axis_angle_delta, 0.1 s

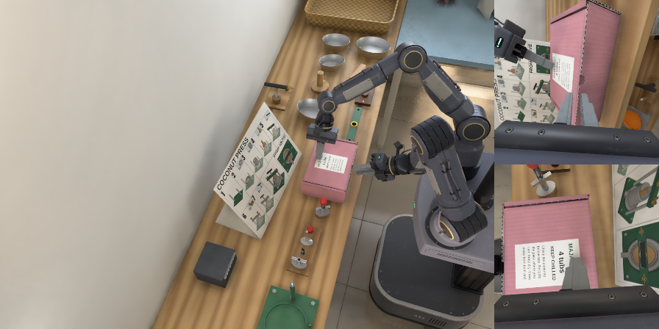R 560 -5 96, 0 43 -90, 100 0 0, 0. L 402 24 101, 84 1 -54, -54 -1 -84, 12. Base. Camera 355 976 1464, 27 -51 -81, -94 -34 -10

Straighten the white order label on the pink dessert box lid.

right position: 0.1 0.0 -0.2; rotation: -0.93 -0.31 -0.18 0.1
left position: 0.1 2.9 -2.2; rotation: 0.00 1.00 0.01 6.4
